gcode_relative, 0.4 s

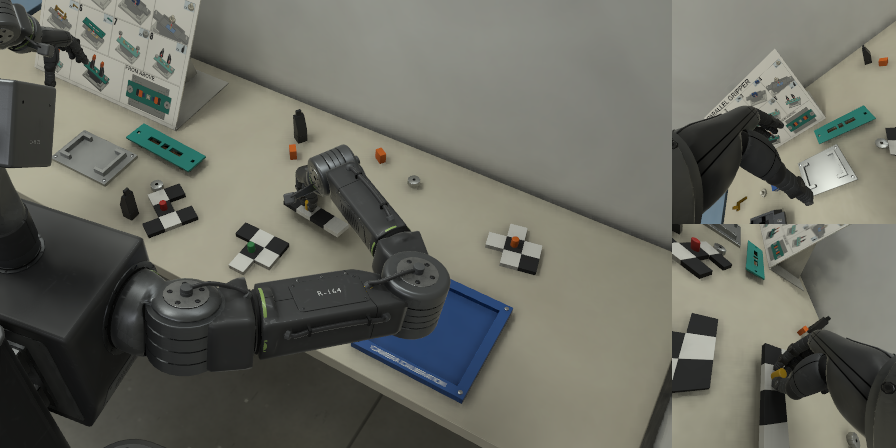R 539 -174 52, 0 0 -100, 74 68 0, 6, tips 12 31 104, 20 50 105, 5 49 105, -8 33 49, -18 33 44. L 498 275 257, 0 0 -100, -100 0 0, 81, tips 13 10 103, 18 -89 104, 3 -90 105, -11 -90 102, -24 -88 86. Base. Camera -346 -572 1110, 61 24 -75, 37 -93 0

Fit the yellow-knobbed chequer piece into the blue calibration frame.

T1 G91 G1 X-12.5 Y-27.4 Z24.3 A-0.5 B-0.1 C-9.7 S0.0
T1 M100 (ring) 0.1 0.9 -1.6
T1 M100 (little) -0.3 1.1 -0.5
